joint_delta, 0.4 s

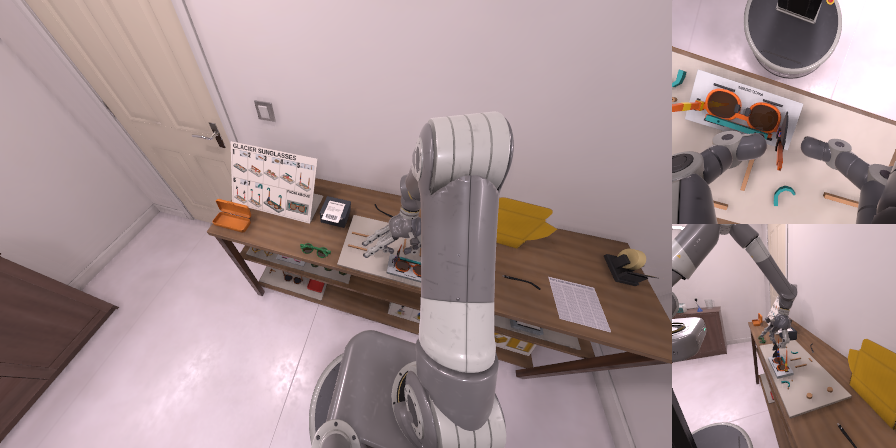R joints -24 38 -16 108 -4 59 -121, 502 84 115, -25 -5 -97, -27 96 2, 35, tips 0 -30 158, 30 124 157, 0 28 160, -30 125 157. Torso joints 858. Base. Camera 11 179 869, 58 18 -80, 30 -96 0

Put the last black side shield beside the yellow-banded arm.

R492429491642663253624501t500500500i500500500r500500500 B500500500
